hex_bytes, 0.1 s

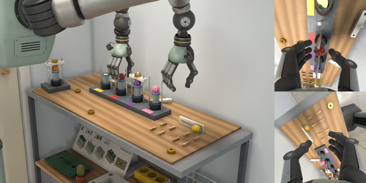R 155 520 1418, -3 100 -1, -95 -3 -33, 47, tips 0 -33 145, 23 31 147, 0 32 147, -23 31 147. L -66 614 1794, -1 99 -10, 73 8 68, 47, tips 0 33 145, 23 -31 146, 0 -32 146, -23 -31 146. Base. Camera 1578, 0 36 93, 100 -1 0

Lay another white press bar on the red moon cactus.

7FF7FC802800800800A078008008008008008008008008008008008008007F3740800800800A07800800800800800800800800800800800800800800800
